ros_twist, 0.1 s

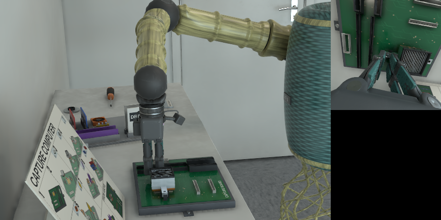R 659 271 58, 0 0 -100, 15 99 0, 14. Camera 766 1522 626, -11 -94 -31, -99 12 -3

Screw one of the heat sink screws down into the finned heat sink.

twist: {linear: {x: 0.001, y: 0.003, z: -0.008}, angular: {x: 0.01, y: 0.01, z: 0.15}}
gripper: {position: 0.014}
